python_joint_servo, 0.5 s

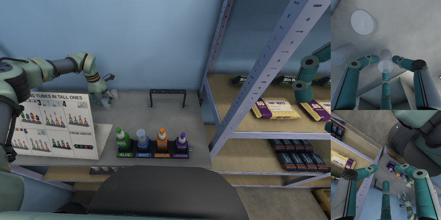R joints -29 130 89 124 -79 130 120, 229 -219 1315, 0 0 -100, -8 100 0, 45, tips 0 -31 147, 26 15 146, -26 15 146. L joints 94 38 -117 60 -98 83 -105, 609 363 919, 0 0 -100, -16 -99 0, 36, tips 0 25 147, 23 -13 146, -22 -13 146. Torso joints 415. Base. Camera 104 3 1446, 65 2 -76, 4 -100 0
right.servo_j([-0.515, 2.265, 1.557, 2.171, -1.373, 2.272, 2.087])
right.gripper.move(0.045)
right.move_thumb(0.000, -0.031, 0.147)
right.move_index(0.026, 0.015, 0.146)
right.move_middle(-0.026, 0.015, 0.146)
left.servo_j([1.633, 0.661, -2.044, 1.045, -1.714, 1.446, -1.825])
left.gripper.move(0.036)
left.move_thumb(0.000, 0.025, 0.147)
left.move_index(0.023, -0.013, 0.146)
left.move_middle(-0.022, -0.013, 0.146)
torso.move(0.415)
base.move(0.000, 0.000, 0.000)

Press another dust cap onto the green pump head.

right.move_index(0.026, 0.016, 0.147)
right.move_middle(-0.026, 0.016, 0.147)
left.servo_j([1.905, 0.635, -2.058, 1.256, -1.728, 1.666, -1.711])
left.gripper.move(0.017)
left.move_thumb(0.000, 0.003, 0.135)
left.move_index(-0.006, 0.003, 0.129)
left.move_middle(0.006, 0.003, 0.129)
base.move(0.000, 0.000, 0.001)
